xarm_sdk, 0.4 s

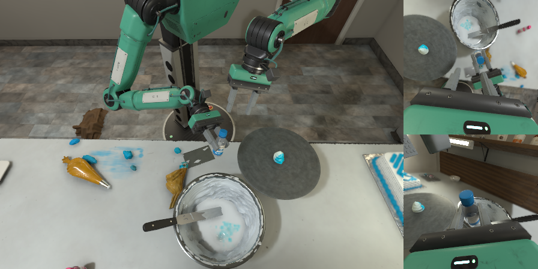R 531 -352 252, 96 -25 -15, -17 -91 38, 32. L 520 -270 352, 10 -41 -91, -65 -71 25, 50. Camera 759 -627 843, -42 36 -83, 68 73 -3
right.set_servo_cartesian([530.7, -352.4, 251.6, 111.9, -65.8, 55.3])
right.set_gripper_position(249)
left.set_servo_cartesian([520.1, -269.6, 352.5, 164.6, -20.0, -37.1])
left.set_gripper_position(385)

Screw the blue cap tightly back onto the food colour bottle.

right.set_servo_cartesian([530.7, -353.6, 251.2, 112.0, -65.8, 55.2])
right.set_gripper_position(208)
left.set_servo_cartesian([519.9, -269.7, 352.1, 164.7, -19.8, -37.3])
